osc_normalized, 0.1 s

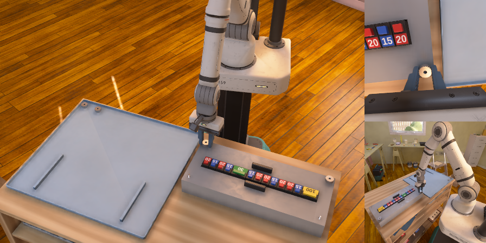R 472 -62 881, 0 0 -100, -26 -97 0, 24. Base. Camera 1563 72 2003, -72 -14 -68, -18 98 -2

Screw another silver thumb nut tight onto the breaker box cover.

[0.000, 0.000, 0.000, -0.002, 0.002, -0.354, 1.00, 0.000, 0.000, 0.000]
